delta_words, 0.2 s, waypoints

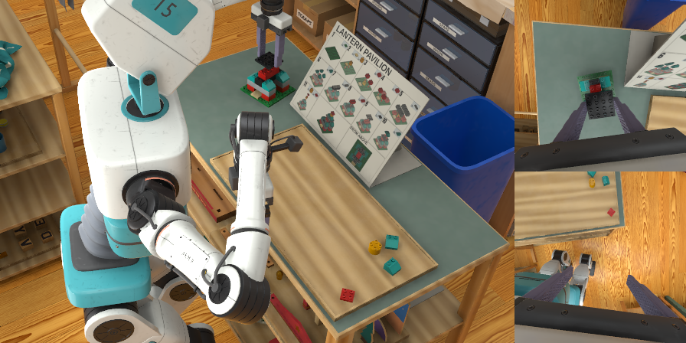R 19 1083 940, 0 100 0, 25 0 -97, 128. L 75 1265 1777, 0 100 -1, 69 -1 -73, 63. Base. Camera 2146, 2 70 71, 100 -3 0

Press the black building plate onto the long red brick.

R right 0 tipaway 0 L right 1 down 17 away 12 tipaway 1 ccw 2 close 10 B500500500
